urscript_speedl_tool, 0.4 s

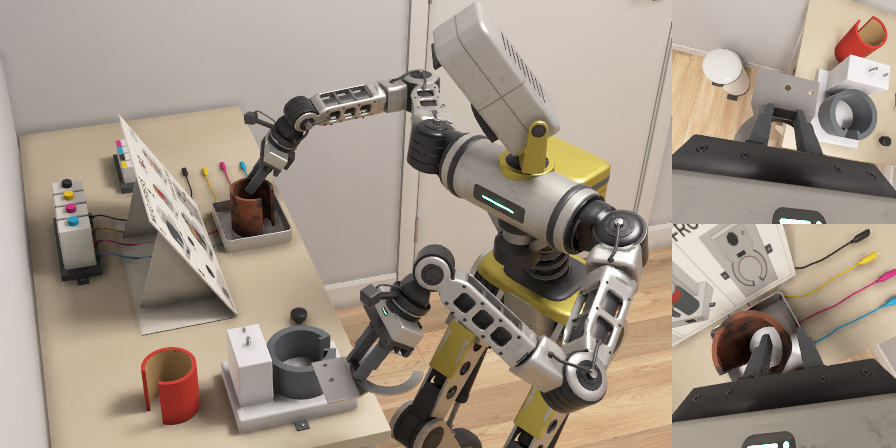R -181 1265 1979, -54 84 0, -1 0 100, 35. L 43 1150 1256, -55 82 -17, -29 0 96, 29. Base. Camera 1355, 0 57 82, 100 -1 0

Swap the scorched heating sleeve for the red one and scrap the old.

speedl(in_tool([0.014, 0.000, -0.026, 0.00, 0.00, 0.00]), a=5) # right
rq_move(171) # right
speedl(in_tool([0.000, 0.000, 0.000, 0.00, 0.00, 0.00]), a=5) # left
rq_move(255) # left
set_base([0.000, 0.000, 0.000])
